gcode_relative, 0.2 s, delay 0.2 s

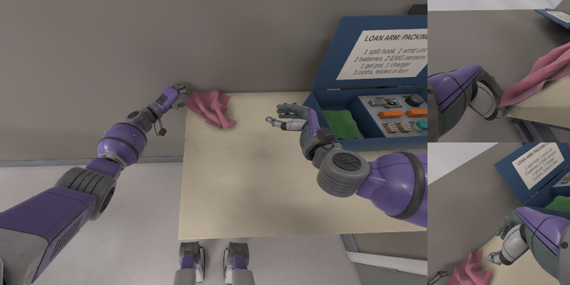R 460 -182 922, 63 65 -42, 72 -70 0, 40, tips 15 19 125, 21 74 126, 4 74 126, -13 75 122. L 665 120 779, 60 -47 -64, -51 39 -76, 27, tips 15 -26 125, 21 -68 125, 4 -68 125, -13 -69 121. Base. Head 0 60. Camera 157 0 1285, 50 0 -87, 0 -100 0

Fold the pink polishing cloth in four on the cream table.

T1 G91 G1 X0.0 Y0.0 Z0.0 A0.0 B0.0 C0.0 S39.8
T2 G91 G1 X-0.2 Y-3.2 Z3.3 A0.0 B0.0 C0.0 S27.4
